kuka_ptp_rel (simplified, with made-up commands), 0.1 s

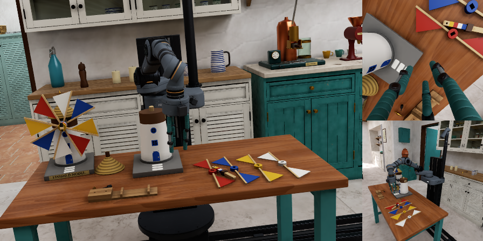R joints 30 -42 54 61 -27 87 0, 627 11 123, -13 -5 -99, 21 98 -8, 48. Torso joints 690. Base. Camera 2079 -60 583, -97 6 -24, 9 99 -9

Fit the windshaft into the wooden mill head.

PTP_REL {A1 -2.80, A2 3.62, A3 3.28, A4 -3.69, A5 -0.70, A6 1.43, A7 -2.85}
